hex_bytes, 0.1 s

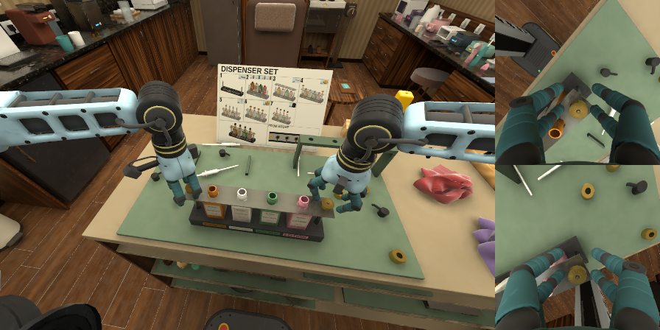R 201 391 249, 5 100 6, 82 -1 -57, 39, tips 19 -28 131, 19 27 131, -19 28 131, -19 -28 131. L -158 389 267, -7 100 -4, -57 -1 82, 39, tips 19 28 131, 19 -27 131, -19 -28 131, -19 28 131. Base. Camera 545, 0 74 67, 100 0 0

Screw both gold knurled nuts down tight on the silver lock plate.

7FD7D7800824801599A648008008008008008008008008008008008007F87E0803822801648A5F800800800800800800800800800800800800800800800
